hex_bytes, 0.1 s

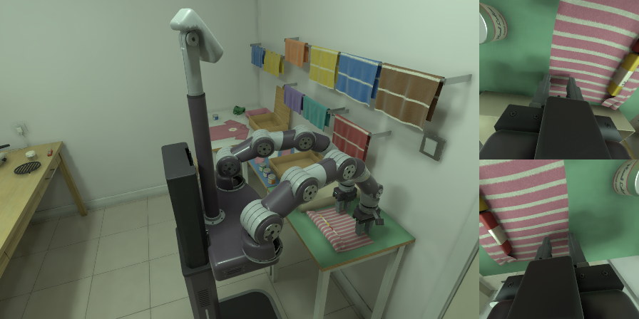R 474 901 881, 1 100 0, 96 -1 29, 34. L 433 902 1029, -1 100 0, -96 -1 -30, 35. Base. Camera 927, -3 50 86, 100 6 0

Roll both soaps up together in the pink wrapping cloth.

803804829800800800A218007F9825800800800A1F800800800
